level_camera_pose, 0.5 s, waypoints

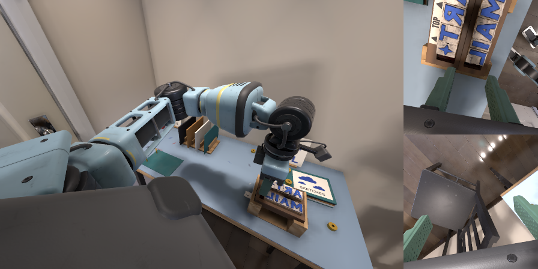R 323 130 -107, 0 100 0, -54 0 84, 110. L 176 341 249, 0 100 1, -45 1 -89, 41. Base. Head 57 35. Camera 454, 0 57 82, 100 0 0
R581533223500600500446500584110 L544585312500600501455501411041 B500500500 E500500

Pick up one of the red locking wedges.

R581532223 L505585340501600501488501401041 E499500
